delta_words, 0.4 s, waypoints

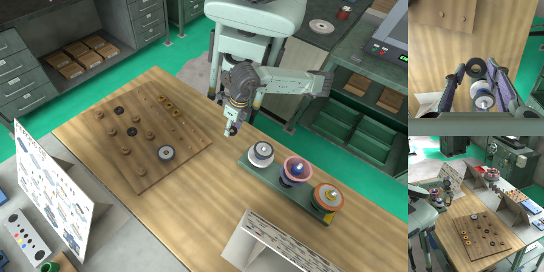R 137 669 500, -1 100 1, 64 0 77, 45. Base. Camera 835, 4 82 57, 100 -5 0

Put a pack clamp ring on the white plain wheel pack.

R right 86 up 9 near 48 tipaway 0 close 13 B500500500
